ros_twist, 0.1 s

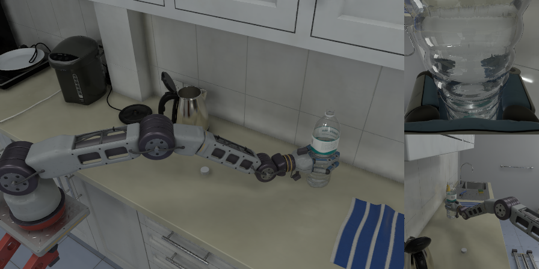R 942 -753 143, 72 -70 0, 70 72 0, 26, tips 19 -25 144, 18 17 143, -18 17 143, -18 -15 143. Camera -63 -924 983, 64 46 -62, 56 -83 -4

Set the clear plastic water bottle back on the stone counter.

twist: {linear: {x: -0.005, y: -0.010, z: -0.055}, angular: {x: -0.02, y: 0.02, z: -0.03}}
gripper: {position: 0.011}
thumb: {thumb_x: 0.000, thumb_y: 0.000, thumb_z: 0.000}
index: {index_x: 0.000, index_y: 0.000, index_z: 0.000}
middle: {middle_x: 0.000, middle_y: 0.000, middle_z: 0.000}
ring: {ring_x: 0.000, ring_y: 0.000, ring_z: 0.000}
